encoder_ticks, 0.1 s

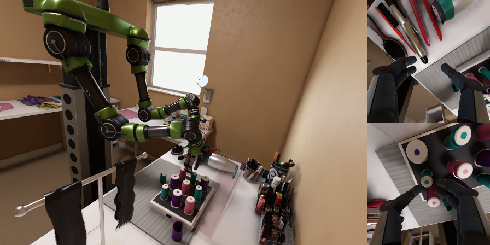R joints -14 26 79 -147 84 -57, 628 -30 126, 1 -2 -100, -28 -96 2, 30, tips 0 -24 145, 12 23 147, -12 23 147. L joints 5 7 115 31 -95 138, 523 200 178, 0 0 -100, 67 -74 0, 49, tips 0 33 145, 12 -32 146, -12 -33 147. Torso joints 616. Base. Camera 811 -703 593, -34 88 -32, 91 40 12
1893,2344,2952,373,3002,1394,30,0,-24,145,12,23,147,-12,23,147,2100,2132,3357,2397,971,3617,49,0,33,145,12,-32,146,-12,-33,147,616,0,0,2048

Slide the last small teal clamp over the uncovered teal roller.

1883,2230,3140,329,3010,1525,39,0,-28,146,12,28,147,-12,28,147,2099,2131,3359,2397,970,3618,49,0,33,145,12,-33,146,-12,-32,147,616,0,0,2048
